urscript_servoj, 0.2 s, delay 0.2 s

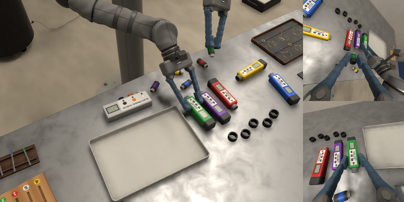R joints 67 -2 -92 64 39 -56 -100, 689 182 835, 69 33 -64, 44 -90 0, 34. L joints 20 62 -30 134 59 -82 -68, 521 275 934, 69 -15 -71, 34 -79 50, 20. Camera 1248 -18 1566, -62 7 -78, 11 99 0
servoj([1.1636, -0.0435, -1.6127, 1.1163, 0.6833, -0.9719, -1.7487]) # right
rq_move(186) # right
servoj([0.3466, 1.0742, -0.5203, 2.3335, 1.0273, -1.4236, -1.1903]) # left
rq_move(214) # left

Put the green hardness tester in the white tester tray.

servoj([1.2120, 0.0258, -1.4414, 1.2288, 0.8588, -1.0810, -1.5777]) # right
rq_move(255) # right
servoj([0.4239, 0.9887, -0.4756, 2.2770, 1.1290, -1.4209, -1.0194]) # left
rq_move(255) # left
